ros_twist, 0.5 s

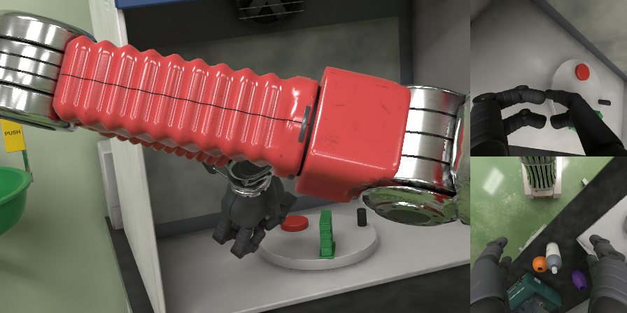R 466 68 276, 0 0 -100, 0 100 0, 126, tips 18 -74 147, 18 74 147, -18 74 147, -18 -74 147. L 345 584 68, 55 28 -79, 82 -37 44, 0, tips 0 0 147, 18 -11 108, -18 -11 109, -18 11 109. Camera -535 88 485, 83 49 -27, 48 -87 -10

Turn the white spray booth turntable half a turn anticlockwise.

right_twist: {linear: {x: 0.000, y: 0.000, z: 0.000}, angular: {x: 0.00, y: 0.00, z: 0.00}}
right_gripper: {position: 0.126}
right_thumb: {thumb_x: 0.000, thumb_y: 0.000, thumb_z: 0.000}
right_index: {index_x: 0.000, index_y: 0.000, index_z: 0.000}
right_middle: {middle_x: 0.000, middle_y: 0.000, middle_z: 0.000}
right_ring: {ring_x: 0.000, ring_y: 0.000, ring_z: 0.000}
left_twist: {linear: {x: 0.077, y: 0.009, z: -0.052}, angular: {x: -0.05, y: -0.25, z: 0.21}}
left_gripper: {position: 0.000}
left_thumb: {thumb_x: 0.000, thumb_y: 0.000, thumb_z: 0.000}
left_index: {index_x: 0.000, index_y: 0.000, index_z: 0.000}
left_middle: {middle_x: 0.000, middle_y: 0.000, middle_z: 0.000}
left_ring: {ring_x: 0.000, ring_y: 0.000, ring_z: 0.000}
